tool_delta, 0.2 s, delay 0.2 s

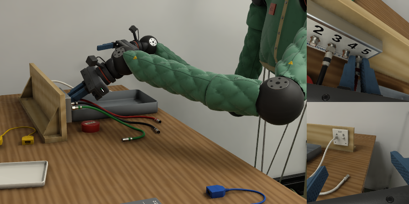R -187 316 1986, -80 7 -60, -59 -27 76, 110. L -256 370 1436, -83 56 -9, -35 -37 86, 10. Camera 452, 0 25 97, 100 0 0

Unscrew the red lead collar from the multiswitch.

R499501500500500500500 L497499499468500456490
